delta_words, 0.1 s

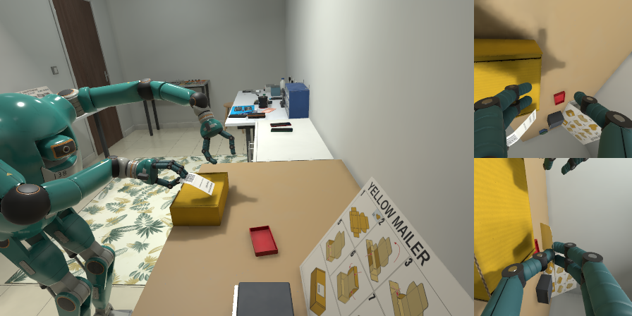R -210 399 806, 98 18 -9, 18 -98 -1, 0, tips 0 -5 144, 12 7 146, -12 6 146. L -82 399 959, 35 81 -47, 92 -39 1, 65, tips 0 42 145, 12 -40 146, -12 -41 146. Base. Camera 1357, -3 39 92, 100 7 0

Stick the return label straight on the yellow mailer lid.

R right 7 up 1 away 46 tipaway 0t500515492i500488494m500487494 L right 0 open 1t500500500i500500500m500501500 B500500500
